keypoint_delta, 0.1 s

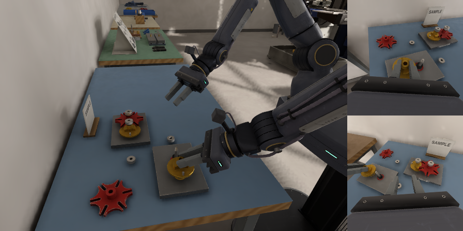R 5 325 618, -65 57 -50, -61 0 79, 36. L 33 387 398, -81 56 17, 20 0 98, 20. Camera 465, 1 53 85, 100 -2 0

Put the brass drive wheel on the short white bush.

R500500500 L500504500496499480504499519
